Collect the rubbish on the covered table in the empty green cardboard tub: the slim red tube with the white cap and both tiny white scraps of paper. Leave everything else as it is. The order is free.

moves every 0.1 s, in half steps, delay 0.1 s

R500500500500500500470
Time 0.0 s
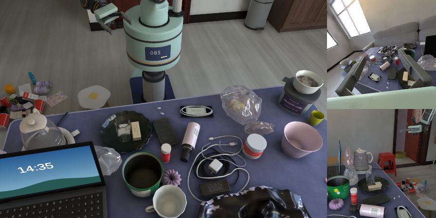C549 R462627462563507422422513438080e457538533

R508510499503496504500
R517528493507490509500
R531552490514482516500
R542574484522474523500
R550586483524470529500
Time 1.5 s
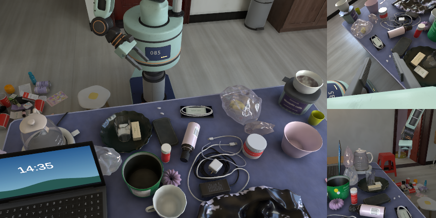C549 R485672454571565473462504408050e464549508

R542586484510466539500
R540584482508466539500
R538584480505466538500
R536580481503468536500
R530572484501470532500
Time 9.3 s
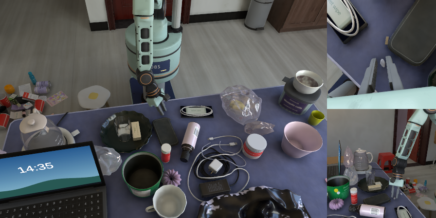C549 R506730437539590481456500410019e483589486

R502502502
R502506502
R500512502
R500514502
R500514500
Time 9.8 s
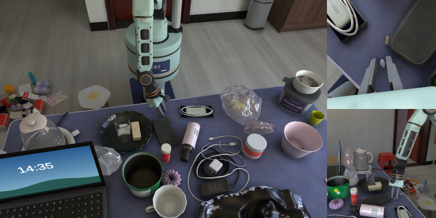C549 R506732437539590481456500410019e482590485

R500514500
R500500500
hold
hold
hold
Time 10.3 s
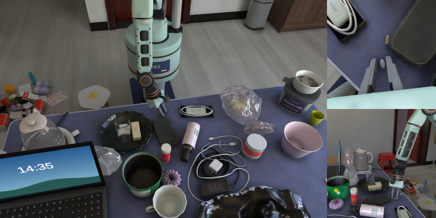C549 R507732437539590481456500410019e482591485

hold
hold
hold
R496502501
R496504503500500500490
hold
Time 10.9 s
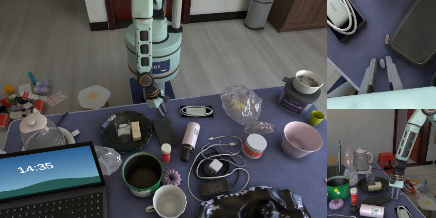C549 R506732437539590480456500410018e482591485

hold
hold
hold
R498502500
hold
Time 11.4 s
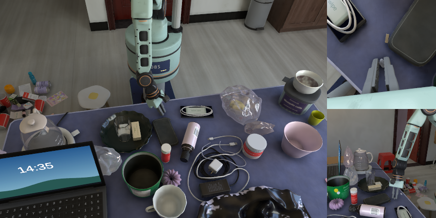C549 R506733438540590481456500410011e481591485

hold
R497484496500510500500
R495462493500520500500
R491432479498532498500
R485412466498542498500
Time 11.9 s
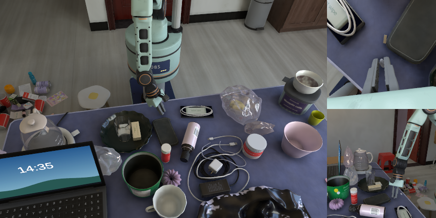C549 R505728437538590477448500415011e482587488

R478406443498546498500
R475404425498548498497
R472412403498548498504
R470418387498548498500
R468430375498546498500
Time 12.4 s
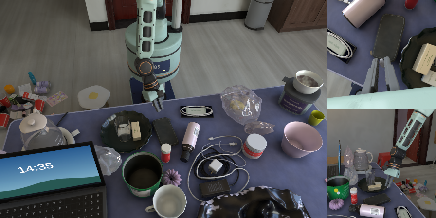C549 R500710421529589465423500436012e490579496

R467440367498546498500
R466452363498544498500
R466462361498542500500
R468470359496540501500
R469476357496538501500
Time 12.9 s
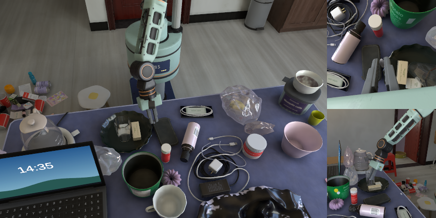C549 R494701396519588457408500460011e499584491

R469482357496538501506
R469488355496536501500
R467496357498536500500
R466500359496536499500
R469504369496532499500
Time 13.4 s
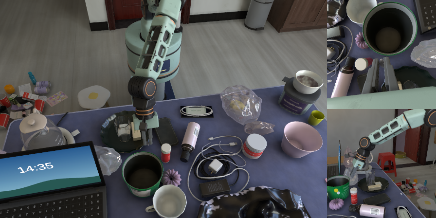C549 R488697364506588452401500487010e509607476

R473508385496528501500
R481508412498522500500
R487508439498516500500
R493506467
R496502484
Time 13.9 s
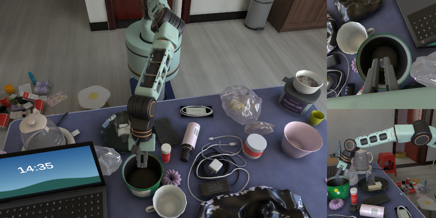C549 R484699346499587451400500502010e505628466

hold
hold
hold
hold
R499522496
R501546492502500500500
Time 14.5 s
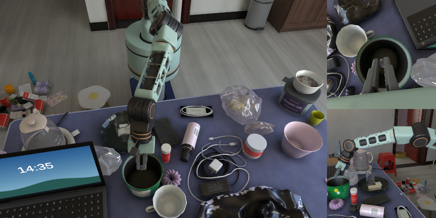C549 R484699345499587450400500502010e504629466

R500576486
R499592482
R501594482502500500500
R502588484
R500568486
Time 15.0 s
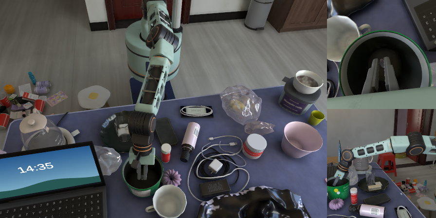C549 R485716342498588452400500502010e499645462

R501548490502500498513
R501528494
hold
hold
hold
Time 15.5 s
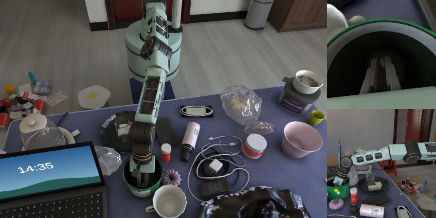C549 R485723340499588453400500502023e495654462

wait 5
R500496500
hold
hold
hold
hold
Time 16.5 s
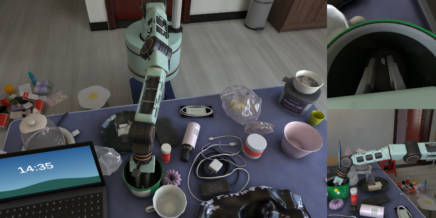C549 R485723340499588453400501502023e495654462

R499474508
R500446514
R501412522498498502500
R502398528498496502500
R503410536500486502500
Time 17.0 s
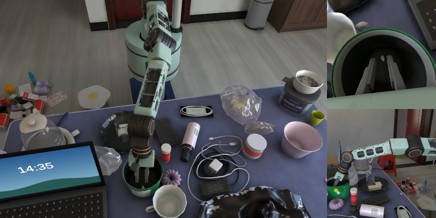C549 R484712343499588452400500502023e500640463

R509422547502474500500
R510442557502462500500e510396529
R511454565502454500512e501400532
R511460575502452500500
R508464586502450500500
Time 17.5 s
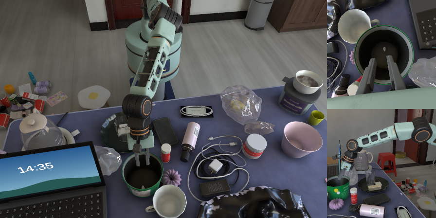C549 R486699354511588454403500477023e503618469

R507468594502450500500
R509472602502450500500
R509478606502450502500
R510480610502450502500
R512486613502450502500
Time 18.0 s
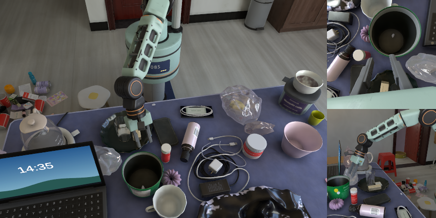C549 R488694374525588461416499445035e498599479

R509490618502452500500
R509496620502452500500
R507500622502452500500
R507506622502450502500
R505512622502450502500
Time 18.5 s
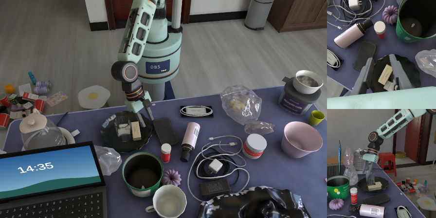C549 R489693399536589472440499420035e491585489

R505520622502450502500
R505528622502450502500
R505536620502450502500
R505542619502452500500
R504552615502452500500
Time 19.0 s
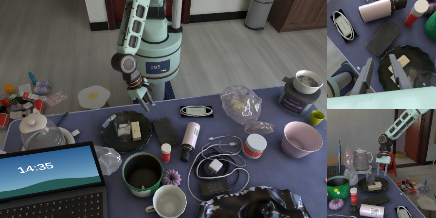C549 R491699423542590486471499404035e487579496

R504562613502452500500
R505572608500450502500
R503580605500452502500
R503582592500456502500
R501578577502462502500
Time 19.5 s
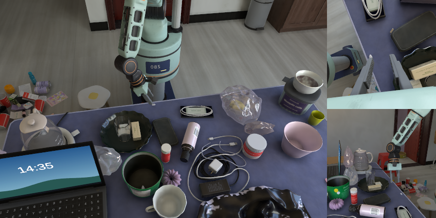C549 R491714445544590501505499400035e482581494

R500562557500470500500e494528471
R501544536500480500500e497524476
R499526520500488500500
R500514512
R501506506
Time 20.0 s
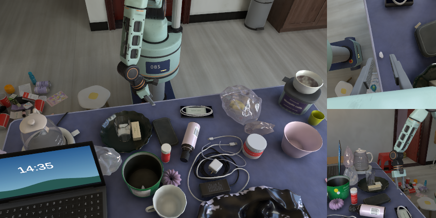C549 R491723453543590508519499402035e481585490

hold
hold
hold
R510516503500500500482
R521532505
R525544505
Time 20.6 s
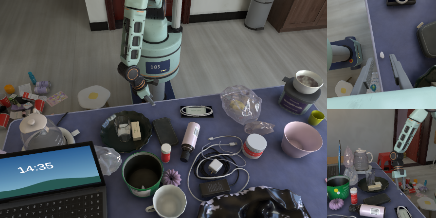C549 R492725454543590508520500402035e481587488

R521542503500502502500
R510532501
R504524501
R502516502500500500500
R500510500
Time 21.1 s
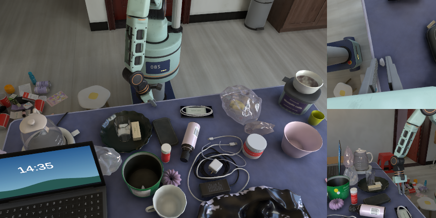C549 R495732454542590508519500402017e481591485

R500506500
hold
hold
hold
hold
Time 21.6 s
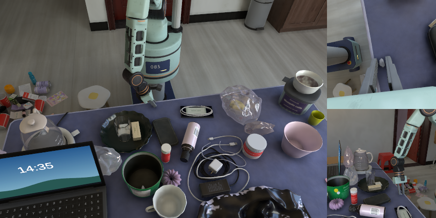C549 R495733454542590508519500402017e481591484

R498504502500500500491
hold
R500504500
R500504500
hold
hold
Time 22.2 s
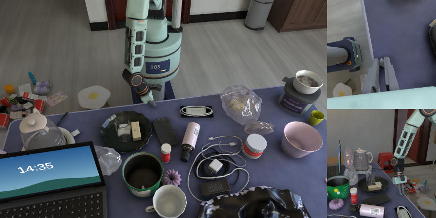C549 R495733454542590508519500402011e480592484

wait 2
R500490498500510500500
R501476494500520500500
R500456484500532500500
R498440474500540500500
R497432462500546498500
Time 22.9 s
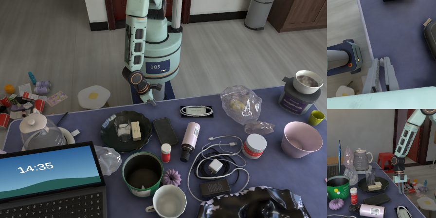C549 R495730453543590504511500401011e481589486

R497430452500550498500
R495430440500550498500
R496430430500550498500
R495432420500550498500
R492436414500550498500
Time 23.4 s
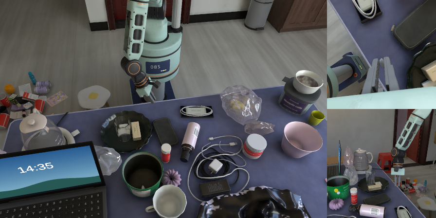C549 R495715441543590488473500404011e484579496

R491442406500550498500
R490446400500550500500
R489452393500550500500
R488458387498550500500
R489464382498550498500
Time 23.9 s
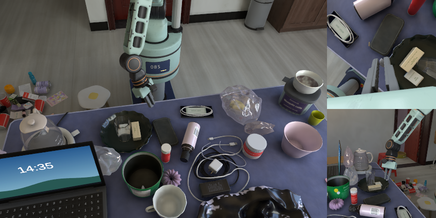C549 R493703422536589474441501419011e490579496

R486468377498550498500
R486474373498550500500
R485480369498550500500
R485486367498550500500
R485488365498550500500
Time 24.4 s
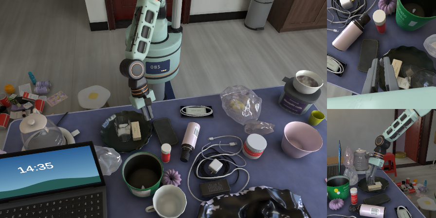C549 R490698396526589463417501444011e498587488

R484496361498550500500
R484500359498550500500
R480504357496550501500
R478506358496550501500
R481510367496546501500
